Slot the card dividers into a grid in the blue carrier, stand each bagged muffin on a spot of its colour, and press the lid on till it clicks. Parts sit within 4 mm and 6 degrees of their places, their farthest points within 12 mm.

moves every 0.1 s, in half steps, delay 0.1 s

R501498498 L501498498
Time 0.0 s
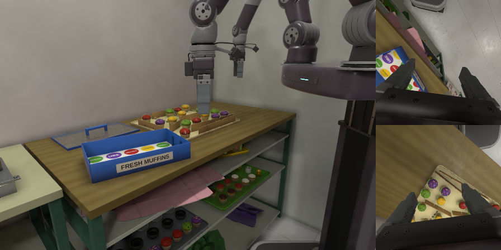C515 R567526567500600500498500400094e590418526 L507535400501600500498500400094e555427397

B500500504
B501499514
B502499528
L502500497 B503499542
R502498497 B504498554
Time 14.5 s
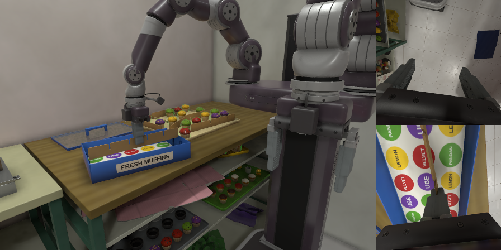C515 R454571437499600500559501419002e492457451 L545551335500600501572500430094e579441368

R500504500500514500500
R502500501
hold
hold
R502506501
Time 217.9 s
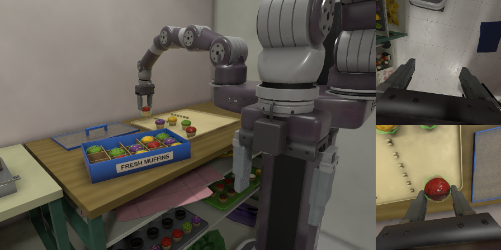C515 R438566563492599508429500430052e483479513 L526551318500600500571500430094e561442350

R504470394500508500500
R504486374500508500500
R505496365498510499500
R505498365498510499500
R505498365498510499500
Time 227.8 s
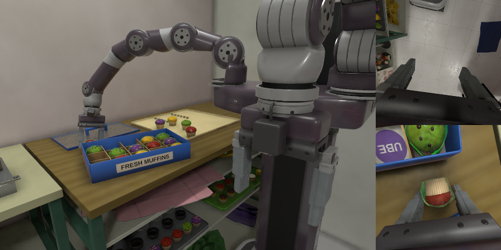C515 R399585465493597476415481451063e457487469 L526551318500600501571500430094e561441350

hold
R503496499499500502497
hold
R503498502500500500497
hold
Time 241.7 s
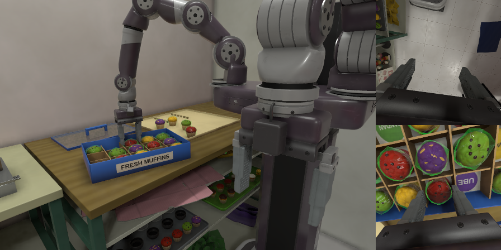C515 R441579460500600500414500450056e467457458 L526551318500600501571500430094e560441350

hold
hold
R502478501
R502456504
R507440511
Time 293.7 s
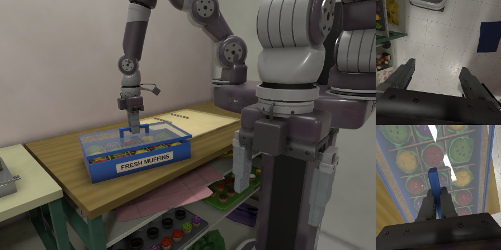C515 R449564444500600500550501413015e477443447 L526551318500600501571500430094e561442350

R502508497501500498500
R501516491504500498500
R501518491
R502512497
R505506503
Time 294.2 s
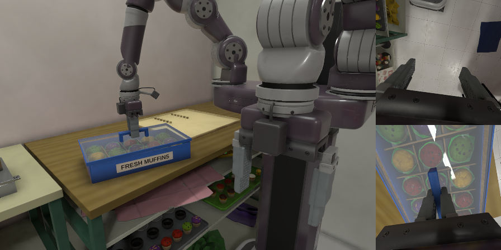C515 R449567443501600502550501413015e475445446 L526551318500600501571500430094e561442350

R505502508
R504500509
R504498509
R504498505
R502500504
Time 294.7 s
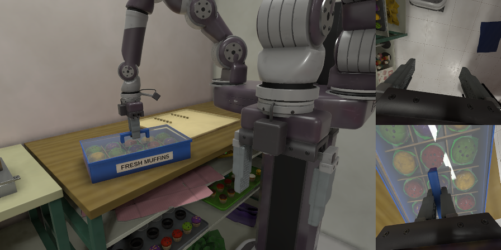C515 R449568445501600502550501413015e474446447 L526551318500600501571500430094e561441350

R502502504497500501500
R503502502
R502504501497500501500
R503504499
hold
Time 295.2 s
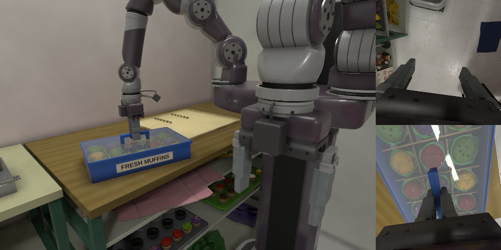C515 R449570445500600500550499413015e473447448 L526551318500600501571500430094e561441350

hold
R502500501
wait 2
R502504501
R502510501
R502514501
R502520501
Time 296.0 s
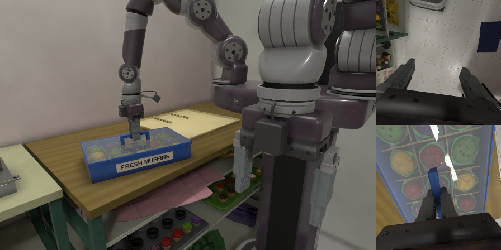C515 R449570445500600500550500413015e472448448 L527551318500600501571500430094e561441350

R503524502
R503526502
R503528502
R503530502
R503532502
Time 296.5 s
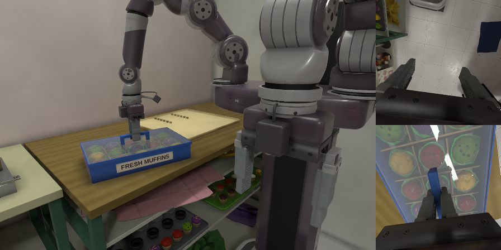C515 R449570445500600500550500413016e472448448 L527551318500600501571500430094e560442350

R496500502500500500500
R499500502499500497500
hold
hold
R499500502500500500500
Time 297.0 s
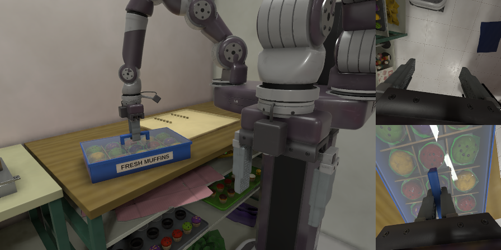C515 R449570445500600499550500413016e473448448 L526551318500600501571500430094e561442350

hold
R501500503
R502500501 L502500501
R503498502
R503496502
R502498501
hold
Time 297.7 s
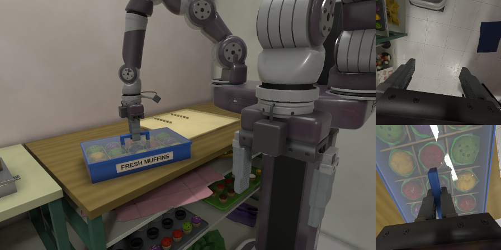C515 R449570445500600500550500413016e473448448 L526551318500600501571500430094e561442350

hold
hold
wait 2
R502498501498500499535
hold
hold
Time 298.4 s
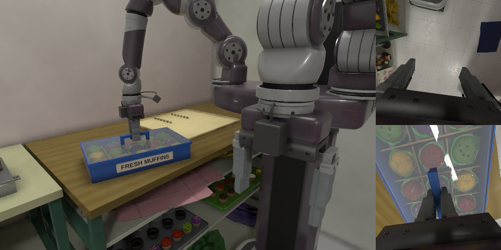C515 R449570445500600499550499413029e472448448 L526551318500600501571500430094e561442350

hold
R503494499
R502476501
R502454501
R502432501
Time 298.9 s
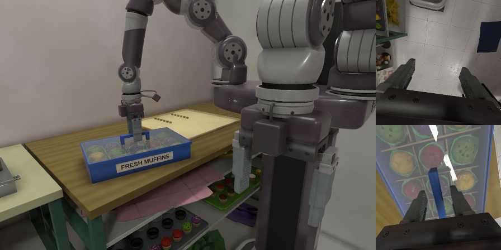C515 R449569445500600499550499413051e474446448 L526551318500600501571500430094e561442350

R503418499
R503414499
R503422499
R500436500
R502454501
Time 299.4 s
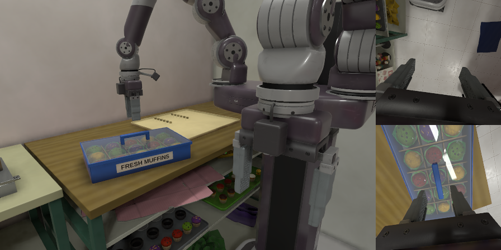C515 R449549445500600499550499413051e487433449 L526551318500600501571500430094e561442350

R502474501
hold
hold
hold
hold
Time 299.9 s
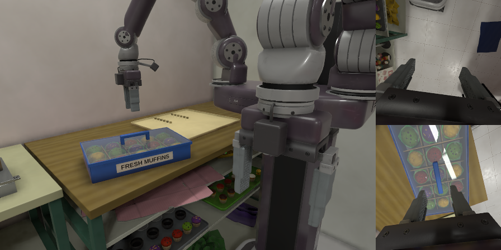C515 R449543445500600499550499413051e491430450 L526551318500600501571500430094e561442350

hold
hold
hold
hold
hold
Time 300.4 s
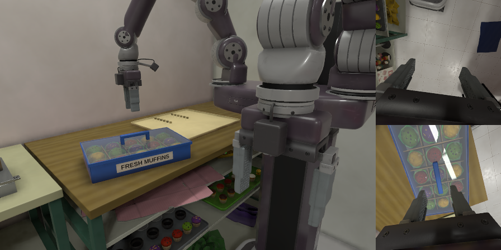C515 R449543445500600499550499413051e490430450 L526551318500600501571500430094e561442350

done
